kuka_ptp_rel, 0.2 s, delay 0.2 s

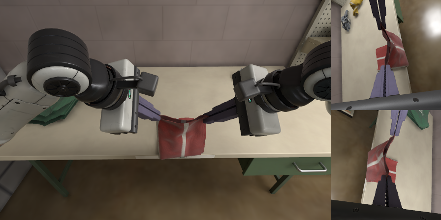R joints 54 39 -33 128 63 -97 -34, 472 -117 1040, 50 38 -78, 84 1 54, 3. L joints 68 28 -51 125 58 -97 -18, 468 28 1053, 51 -37 -77, -84 -1 -55, 2. Torso joints 356. Base. Head 0 40. Camera 155 0 1335, 77 0 -64, 0 -100 0

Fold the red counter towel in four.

R: PTP_REL {A1 -0.49, A2 -0.73, A3 -1.06, A4 -3.91, A5 -0.69, A6 1.80, A7 -2.56}
R: GRIP(4.3)
L: PTP_REL {A1 -1.21, A2 0.01, A3 -0.29, A4 -3.85, A5 0.00, A6 2.56, A7 -2.80}
L: GRIP(3.9)
